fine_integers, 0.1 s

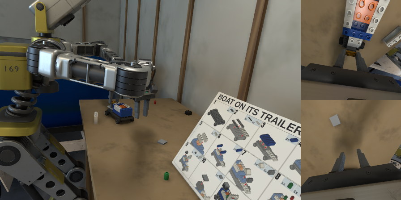R 413 -149 102, 0 0 -100, -91 -41 0, 37. L 351 141 78, -5 19 -98, -97 -26 0, 31. Base. Camera 118 -970 419, 36 89 -27, 93 -35 9
41276,-14889,10249,-26324,17121,-68,3747,35086,14145,7833,-23933,18359,2381,3109,0,0,0

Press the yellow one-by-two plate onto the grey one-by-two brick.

41264,-14915,10245,-26323,17119,-69,3747,35118,14127,7468,-23931,18365,2381,2098,-9,-2,-2
